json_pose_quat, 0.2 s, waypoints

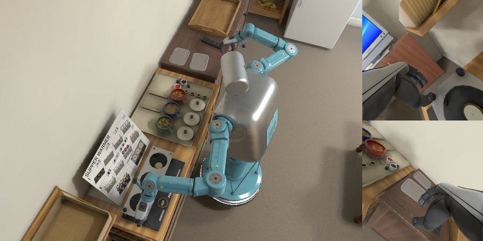R 355 -438 178, 0 0 -100, 99 16 0, 37, tips 15 21 124, 24 73 125, 7 73 125. L 254 752 129, 0 0 -100, 17 -99 0, 30, tips 15 -24 125, 24 -69 126, 6 -69 125. Base. Camera -83 1062 1579, 25 -51 -82, -87 -49 3
{"right": {"position": [0.355, -0.438, 0.178], "rotation": [0.001, 0.646, 0.763, 0.000], "gripper": 0.037, "thumb": [0.015, 0.021, 0.124], "index": [0.024, 0.073, 0.125], "middle": [0.007, 0.073, 0.125]}, "left": {"position": [0.254, 0.752, 0.129], "rotation": [0.001, 0.996, 0.085, 0.000], "gripper": 0.030, "thumb": [0.015, -0.024, 0.125], "index": [0.024, -0.069, 0.126], "middle": [0.006, -0.069, 0.125]}, "base": [0.000, 0.000, 0.000]}

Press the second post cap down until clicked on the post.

{"right": {"thumb": [0.015, 0.020, 0.124]}, "left": {"position": [0.252, 0.764, 0.128], "rotation": [0.000, 0.996, 0.085, 0.000], "middle": [0.006, -0.069, 0.126]}}
